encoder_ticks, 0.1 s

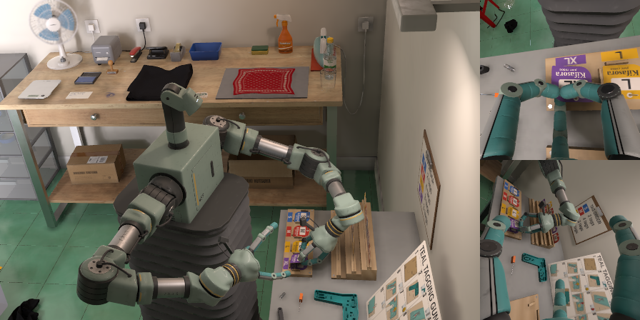R joints -24 100 10 124 -6 39 132, 403 -220 278, 31 93 -20, 89 -21 40, 142, tips 0 -82 147, 71 41 147, -71 41 147. L joints 71 15 -80 73 149 -115 44, 428 1 46, -58 -28 -77, -58 80 15, 1, tips 0 9 133, 9 -4 133, -6 -3 145. Torso joints 352. Base. Camera 875 -1336 1383, -36 75 -55, 92 38 -8
1772,3189,2167,3461,1985,2490,3553,142,0,-82,147,71,41,147,-71,41,147,2859,2221,1133,2879,3744,736,2554,1,0,9,133,9,-4,133,-6,-3,145,352,0,0,2048

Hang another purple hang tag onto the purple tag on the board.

1772,3189,2167,3461,1985,2490,3553,142,0,-82,147,71,41,147,-71,41,147,2855,2220,1133,2876,3739,738,2551,0,0,9,133,9,-5,132,-3,-1,143,352,0,0,2048
